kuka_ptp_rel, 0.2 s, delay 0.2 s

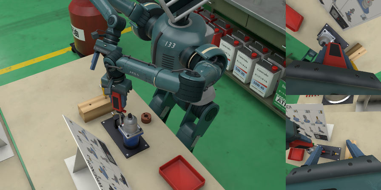R joints 129 37 -102 131 -96 66 -99, 397 -47 314, 57 26 -78, 34 -94 -6, 80. L joints 121 34 -106 108 116 -84 99, 401 109 262, -2 -1 -100, 49 -87 0, 42. Torso joints 402. Base. Camera 808 954 1163, -39 -62 -68, -85 53 -1

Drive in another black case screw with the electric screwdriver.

R: PTP_REL {A1 -0.02, A2 -0.01, A3 -0.01, A4 -0.05, A5 0.01, A6 -0.01, A7 -0.04}
L: PTP_REL {A1 -0.20, A2 0.14, A3 -0.13, A4 0.29, A5 -0.26, A6 0.23, A7 0.11}
L: GRIP(26.9)
